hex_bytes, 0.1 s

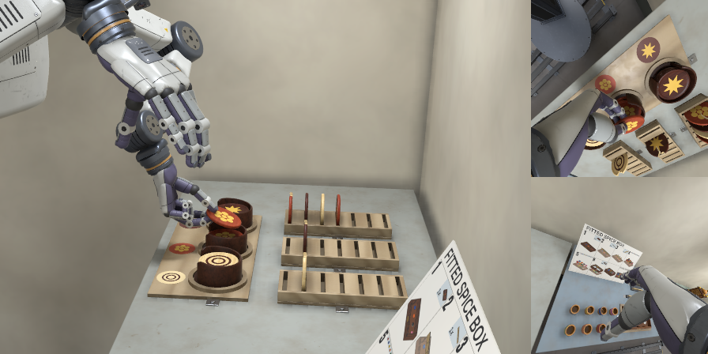R -123 295 937, 0 100 0, 90 0 -44, 96, tips 15 -12 123, 21 106 124, 4 106 125, -13 107 122, -28 104 102. L -102 615 1513, 92 39 -4, 39 -92 -3, 2, tips 15 -38 124, 24 -55 125, 6 -56 125, -10 -42 56, -22 -41 51. Base. Camera 1511, 1 33 94, 100 -2 0

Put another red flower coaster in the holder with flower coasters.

8008008008008008000008008008008008008008008008008008008008008008008027E88077F27FD7FFFFF800800800800800800800800800800800800800800800800800800
